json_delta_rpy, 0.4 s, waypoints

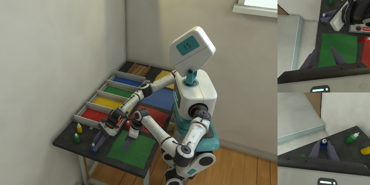R 679 188 864, 60 39 -70, 54 -84 0, 29. L 474 254 959, 34 -6 -94, -18 -98 0, 64. Base. Camera 454 1217 2058, -4 -80 -60, -100 5 1

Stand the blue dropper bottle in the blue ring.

{"right": {"position": {"x": -3.0, "y": -1.7, "z": 21.8}, "rotation": {"roll": -0.4, "pitch": 0.4, "yaw": -0.4}, "grip": 0.20}, "left": {"position": {"x": -0.4, "y": 0.7, "z": 0.6}}}
